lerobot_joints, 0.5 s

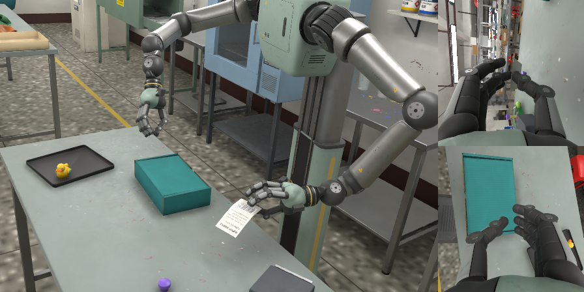R joints 64 40 -80 99 -51 -5 128, 544 -27 187, 14 58 -80, 96 11 25, 8, tips 0 -14 145, 23 12 146, 0 12 147, -23 12 147. L joints -41 64 -35 102 59 18 58, 368 413 140, 98 -18 -11, -12 -3 -99, 0, tips 0 9 143, 23 -18 147, 0 -5 145, -23 -18 147. Torso joints 868. Base. Camera 888 1343 805, -36 -83 -42, -93 36 8
{"right_j1.pos": 64.5, "right_j2.pos": 40.0, "right_j3.pos": -80.5, "right_j4.pos": 99.1, "right_j5.pos": -51.0, "right_j6.pos": -5.0, "right_j7.pos": 128.0, "right_grip.pos": 7, "right_thumb_x.pos": 0.0, "right_thumb_y.pos": -13.7, "right_thumb_z.pos": 145.0, "right_index_x.pos": 23.0, "right_index_y.pos": 12.0, "right_index_z.pos": 146.4, "right_middle_x.pos": 0.0, "right_middle_y.pos": 12.3, "right_middle_z.pos": 146.8, "right_ring_x.pos": -23.0, "right_ring_y.pos": 12.1, "right_ring_z.pos": 146.8, "left_j1.pos": -41.4, "left_j2.pos": 64.2, "left_j3.pos": -34.9, "left_j4.pos": 101.8, "left_j5.pos": 59.1, "left_j6.pos": 18.1, "left_j7.pos": 57.7, "left_grip.pos": 0, "left_thumb_x.pos": 0.0, "left_thumb_y.pos": 9.0, "left_thumb_z.pos": 142.9, "left_index_x.pos": 23.0, "left_index_y.pos": -18.2, "left_index_z.pos": 146.6, "left_middle_x.pos": 0.0, "left_middle_y.pos": -4.7, "left_middle_z.pos": 144.5, "left_ring_x.pos": -23.0, "left_ring_y.pos": -17.7, "left_ring_z.pos": 147.0, "t1.pos": 868.0, "forward.pos": 0.0, "left.pos": 0.0, "turn_left.pos": 0.0}

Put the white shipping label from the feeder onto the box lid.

{"right_j1.pos": 64.6, "right_j2.pos": 40.0, "right_j3.pos": -80.4, "right_j4.pos": 99.2, "right_j5.pos": -51.0, "right_j6.pos": -5.0, "right_j7.pos": 128.1, "right_grip.pos": 6, "right_thumb_x.pos": 0.0, "right_thumb_y.pos": -13.2, "right_thumb_z.pos": 145.0, "right_index_x.pos": 23.0, "right_index_y.pos": 11.8, "right_index_z.pos": 146.4, "right_middle_x.pos": 0.0, "right_middle_y.pos": 12.7, "right_middle_z.pos": 146.9, "right_ring_x.pos": -23.0, "right_ring_y.pos": 12.5, "right_ring_z.pos": 146.9, "left_j1.pos": -29.7, "left_j2.pos": 60.2, "left_j3.pos": -41.6, "left_j4.pos": 113.3, "left_j5.pos": 44.8, "left_j6.pos": 9.1, "left_j7.pos": 43.1, "left_grip.pos": 0, "left_thumb_x.pos": 0.0, "left_thumb_y.pos": 3.1, "left_thumb_z.pos": 140.5, "left_index_x.pos": 23.0, "left_index_y.pos": -17.6, "left_index_z.pos": 146.2, "left_middle_x.pos": 0.0, "left_middle_y.pos": 3.4, "left_middle_z.pos": 140.3, "left_ring_x.pos": -23.0, "left_ring_y.pos": -17.6, "left_ring_z.pos": 147.1, "t1.pos": 867.2, "forward.pos": 0.1, "left.pos": 0.0, "turn_left.pos": 0.0}
